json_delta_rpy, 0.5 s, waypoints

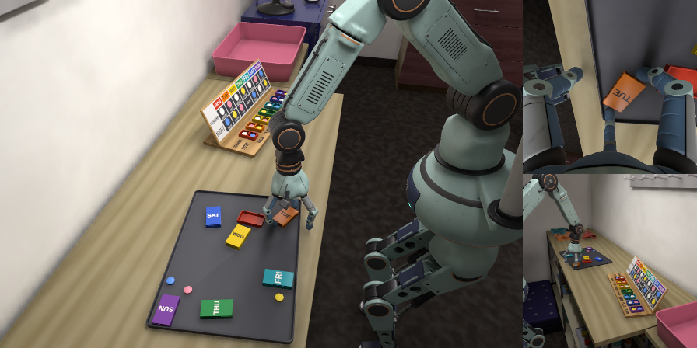R 377 220 23, -12 7 -99, 88 -46 -14, 85, tips 0 -51 147, 44 26 147, -44 25 146. Base. Camera 305 907 741, 17 -75 -64, -98 -22 0

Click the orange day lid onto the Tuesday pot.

{"arm": {"position": {"x": 0.0, "y": 0.0, "z": 0.2}, "grip": 0.52, "thumb": {"thumb_x": 0.0, "thumb_y": 7.0, "thumb_z": -0.5}, "index": {"index_x": -5.7, "index_y": -3.6, "index_z": -0.5}, "middle": {"middle_x": 6.3, "middle_y": -3.5, "middle_z": -0.5}}}
